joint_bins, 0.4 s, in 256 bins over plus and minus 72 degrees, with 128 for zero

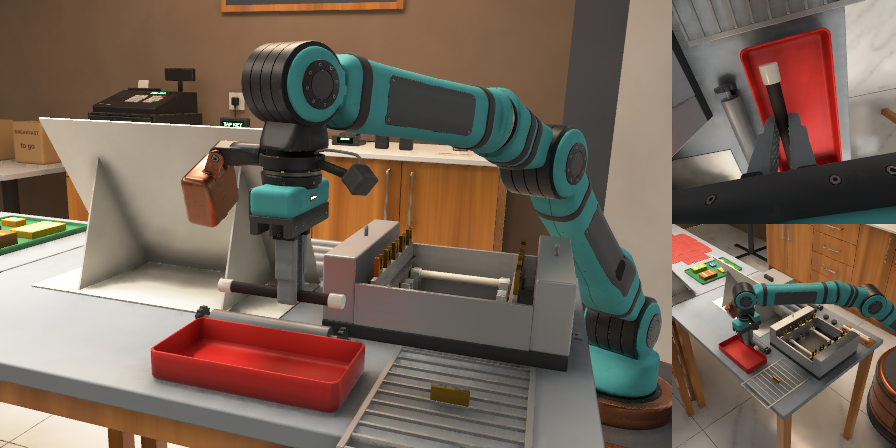R joints -1 43 40 0 97 62, 1046 25 80, 0 0 -100, 87 49 0, 12. Camera 1440 533 296, -65 -73 -21, -75 67 3

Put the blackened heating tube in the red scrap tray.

128 129 130 128 125 128 18
